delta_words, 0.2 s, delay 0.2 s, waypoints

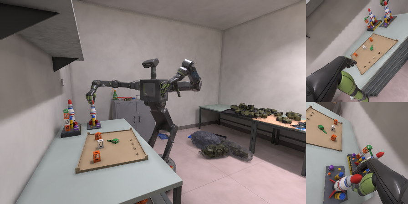R -621 218 1406, 1 100 0, -21 1 -98, 24, tips 14 26 124, 24 65 126, 6 66 126, -10 40 65, -21 39 59. L 116 95 913, -1 100 0, 99 1 16, 96, tips 15 12 123, 21 -106 124, 4 -106 125, -13 -107 122, -28 -104 102. Base. Camera 459, 0 15 99, 100 0 0

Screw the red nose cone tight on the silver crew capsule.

R left 1 near 1 cw 40 close 15t501513497i499494498m500492496r500500495l501500496 L right 0 B500500500
